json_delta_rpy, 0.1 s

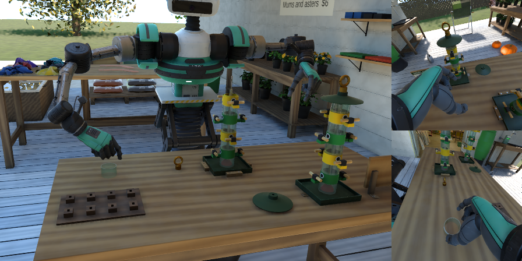R 432 -395 78, -37 21 -90, 49 87 0, 48, tips 15 4 124, 15 90 125, 7 44 74, -10 40 66, -21 39 59. L 480 297 280, 8 -44 -90, -98 -19 0, 47, tips 15 -5 124, 15 -89 126, 6 -44 74, -10 -40 66, -21 -39 59. Base. Camera 1602 -411 546, -92 26 -31, 26 96 3

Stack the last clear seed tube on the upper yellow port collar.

{"right": {"position": {"x": -0.1, "y": 0.1, "z": -8.9}}}
